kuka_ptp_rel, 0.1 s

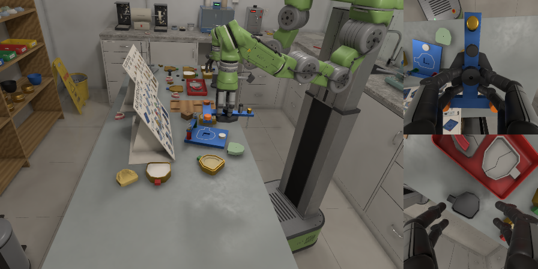R joints 68 18 25 71 118 150 118, 266 -649 103, 0 0 -100, 39 -92 0, 91, tips 18 -53 147, 18 54 147, -18 53 147, -18 -53 147. L joints -1 26 68 24 107 163 -2, 609 183 282, 0 0 -100, 35 94 0, 25, tips 18 21 146, 18 -21 145, -18 -21 145, -18 21 145. Torso joints 789. Base. Camera 1002 921 710, -33 -77 -54, -93 36 5

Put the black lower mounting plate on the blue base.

R: PTP_REL {A1 0.57, A2 -0.40, A3 -0.80, A4 1.47, A5 -0.59, A6 0.64, A7 5.14}
R: GRIP(91.8)
L: GRIP(10.8)
